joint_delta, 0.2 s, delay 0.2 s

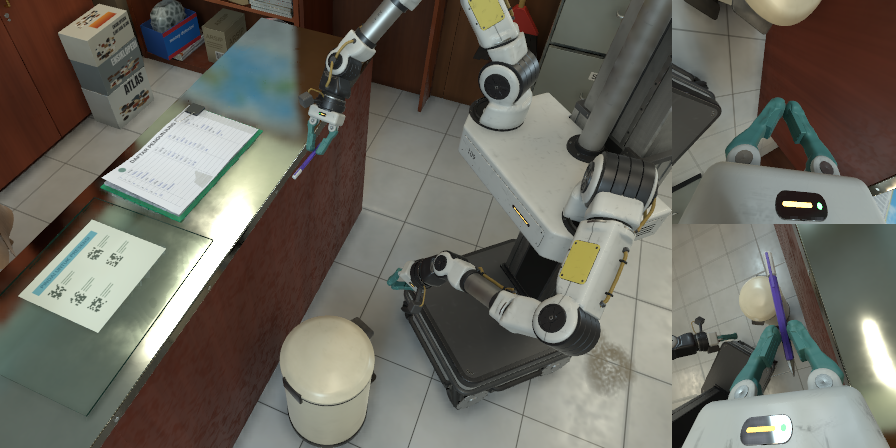R joints 60 30 40 117 -139 -27 -101, 488 -254 828, 49 41 -77, 63 -78 0, 8. L joints 48 115 45 112 6 -38 -26, 366 -24 525, 43 -47 -77, 52 -57 64, 0. Torso joints 518. Camera 783 608 1652, -24 -59 -77, -93 36 1

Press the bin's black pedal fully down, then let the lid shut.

R473569530491491528446492 L501501499499498501500500
